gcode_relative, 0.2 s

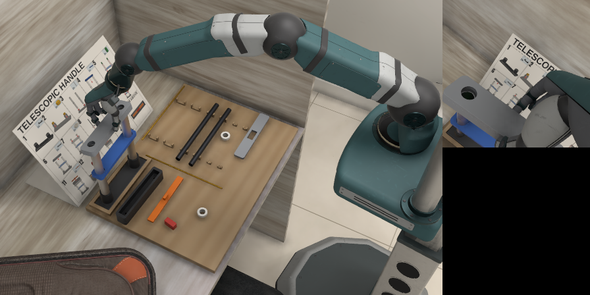R 709 336 293, -20 13 -97, 97 16 -18, 23, tips 15 20 124, 15 71 125, 6 45 63. Base. Camera -82 989 1456, 34 -51 -79, -83 -56 1

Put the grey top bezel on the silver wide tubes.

G91 G1 X-0.2 Y-0.3 Z-1.8 A2.0 B-3.5 C-0.7 S8.2
